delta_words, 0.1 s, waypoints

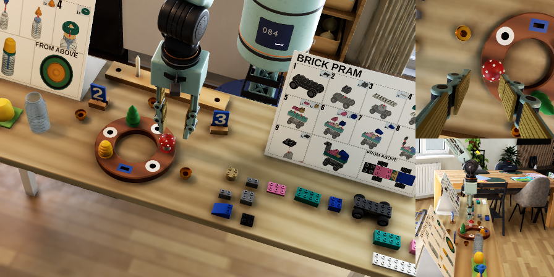R 15 1020 906, 0 100 0, -97 0 25, 53. Camera 1123, 8 76 65, 100 -10 0

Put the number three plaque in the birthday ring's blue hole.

R right 96 up 27 away 68 ccw 11 open 7
